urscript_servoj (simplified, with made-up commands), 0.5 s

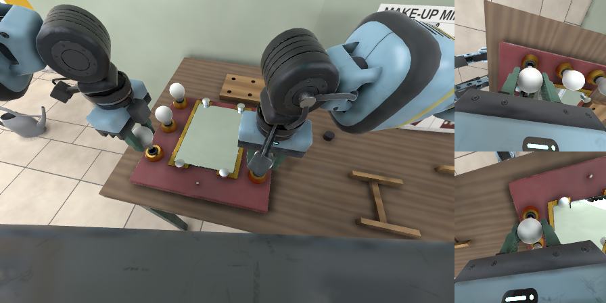R joints 121 27 -83 123 -87 96 -74, 383 -68 902, 0 0 -100, 17 98 0, 43. L joints 148 47 -115 122 102 -77 148, 435 208 902, 0 1 -100, 98 -19 0, 42. Torso joints 345. Base. Camera 203 2 1230, 52 2 -85, 4 -100 0
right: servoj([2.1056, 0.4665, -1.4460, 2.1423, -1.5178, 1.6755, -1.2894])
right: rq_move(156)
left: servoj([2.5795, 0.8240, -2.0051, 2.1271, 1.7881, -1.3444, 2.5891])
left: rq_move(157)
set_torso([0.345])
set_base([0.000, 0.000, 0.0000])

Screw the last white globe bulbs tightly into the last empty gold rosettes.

right: servoj([2.0777, 0.4687, -1.4699, 2.1472, -1.5582, 1.6582, -1.2892])
right: rq_move(179)
left: servoj([2.5487, 0.8221, -2.0180, 2.1321, 1.7512, -1.3212, 2.6006])
left: rq_move(180)
